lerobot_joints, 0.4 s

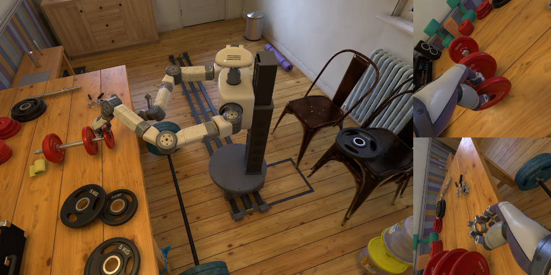R joints 94 -3 -97 80 32 -98 -143, 679 75 866, 97 23 -11, 13 -81 -57, 39, tips 15 26 124, 21 76 125, 4 84 125, -12 76 122, -28 78 109. L joints 90 27 -64 61 55 -82 34, 751 216 890, 1 0 -100, -100 -9 -1, 10, tips 15 -33 124, 21 -59 125, 5 -57 125, -13 -55 121, -28 -56 110. Torso joints 453. Base. Camera 131 1095 1806, 6 -67 -74, -100 -2 -6
{"right_j1.pos": 93.6, "right_j2.pos": -2.6, "right_j3.pos": -97.4, "right_j4.pos": 79.8, "right_j5.pos": 31.6, "right_j6.pos": -97.5, "right_j7.pos": -143.2, "right_grip.pos": 41, "right_thumb_x.pos": 15.3, "right_thumb_y.pos": 25.8, "right_thumb_z.pos": 124.0, "right_index_x.pos": 21.0, "right_index_y.pos": 76.5, "right_index_z.pos": 125.0, "right_middle_x.pos": 4.2, "right_middle_y.pos": 83.6, "right_middle_z.pos": 124.5, "right_ring_x.pos": -12.1, "right_ring_y.pos": 76.0, "right_ring_z.pos": 122.0, "right_little_x.pos": -27.9, "right_little_y.pos": 77.9, "right_little_z.pos": 109.5, "left_j1.pos": 90.4, "left_j2.pos": 26.7, "left_j3.pos": -63.8, "left_j4.pos": 61.3, "left_j5.pos": 55.2, "left_j6.pos": -82.3, "left_j7.pos": 34.3, "left_grip.pos": 11, "left_thumb_x.pos": 15.2, "left_thumb_y.pos": -32.8, "left_thumb_z.pos": 124.1, "left_index_x.pos": 20.7, "left_index_y.pos": -59.2, "left_index_z.pos": 125.3, "left_middle_x.pos": 5.1, "left_middle_y.pos": -57.4, "left_middle_z.pos": 125.1, "left_ring_x.pos": -13.0, "left_ring_y.pos": -54.8, "left_ring_z.pos": 121.1, "left_little_x.pos": -27.6, "left_little_y.pos": -55.7, "left_little_z.pos": 109.6, "t1.pos": 452.5, "forward.pos": 0.0, "left.pos": 0.0, "turn_left.pos": 0.0}

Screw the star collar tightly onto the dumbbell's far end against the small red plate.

{"right_j1.pos": 93.6, "right_j2.pos": -2.6, "right_j3.pos": -97.4, "right_j4.pos": 79.9, "right_j5.pos": 31.6, "right_j6.pos": -97.6, "right_j7.pos": -143.2, "right_grip.pos": 25, "right_thumb_x.pos": 17.5, "right_thumb_y.pos": 56.7, "right_thumb_z.pos": 112.2, "right_index_x.pos": 19.2, "right_index_y.pos": 63.9, "right_index_z.pos": 122.2, "right_middle_x.pos": 6.4, "right_middle_y.pos": 63.2, "right_middle_z.pos": 119.5, "right_ring_x.pos": -12.1, "right_ring_y.pos": 75.9, "right_ring_z.pos": 122.0, "right_little_x.pos": -27.9, "right_little_y.pos": 77.7, "right_little_z.pos": 109.5, "left_j1.pos": 90.5, "left_j2.pos": 26.4, "left_j3.pos": -63.7, "left_j4.pos": 60.7, "left_j5.pos": 55.1, "left_j6.pos": -82.3, "left_j7.pos": 34.0, "left_grip.pos": 0, "left_thumb_x.pos": 14.1, "left_thumb_y.pos": -66.7, "left_thumb_z.pos": 108.1, "left_index_x.pos": 20.2, "left_index_y.pos": -40.6, "left_index_z.pos": 117.5, "left_middle_x.pos": 5.0, "left_middle_y.pos": -49.3, "left_middle_z.pos": 121.0, "left_ring_x.pos": -11.6, "left_ring_y.pos": -49.0, "left_ring_z.pos": 118.9, "left_little_x.pos": -27.6, "left_little_y.pos": -55.7, "left_little_z.pos": 109.6, "t1.pos": 452.6, "forward.pos": 0.0, "left.pos": 0.0, "turn_left.pos": 0.0}
